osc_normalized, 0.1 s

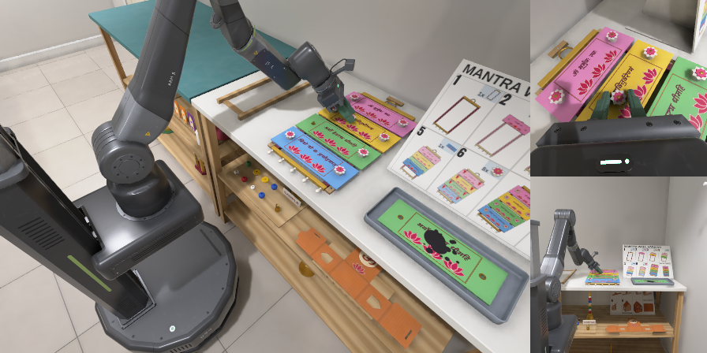R 673 -223 35, 43 -56 -71, -79 -61 0, 32. Base. Camera 5 -586 551, 43 49 -75, 76 -65 1

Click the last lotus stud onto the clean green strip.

[-0.005, 0.002, 0.001, 0.002, 0.004, 0.000, 1.00, 0.000, 0.000, 0.000]
